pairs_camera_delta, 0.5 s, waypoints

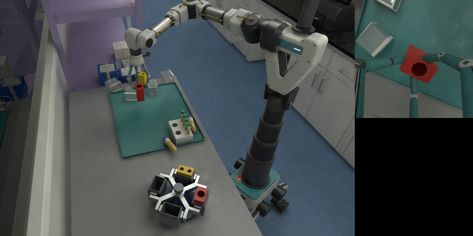R -216 -182 1530, -2 74 67, 25 65 -72, 39, tips 0 -24 198, 24 13 199, -24 14 199. Base. Camera 1054, 1 -75 -66

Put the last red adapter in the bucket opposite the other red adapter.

position x=+49 y=+123 z=-168 rotation rx=-1.1 ry=+8.7 rz=+7.3 grip=-15 thumb thumb_x=+0 thumb_y=+16 thumb_z=-5 index index_x=-26 index_y=-12 index_z=-9 middle middle_x=+25 middle_y=-11 middle_z=-9 | base forward=+0 left=+0 turn_left=+0.0
